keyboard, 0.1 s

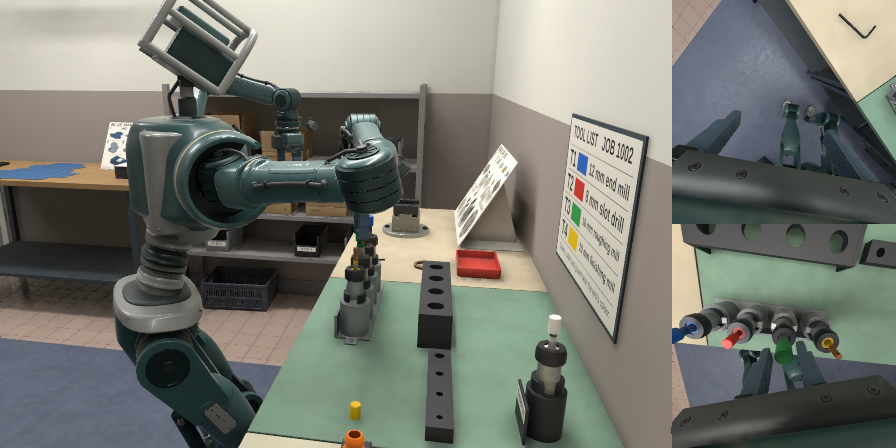R 53 318 1070, 0 100 0, 16 0 -99, 32. L -133 282 1506, 0 100 0, 43 0 -90, 110. Base. Camera 512, 0 27 96, 100 0 0

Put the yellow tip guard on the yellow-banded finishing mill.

R> d3 r8 s4 q1
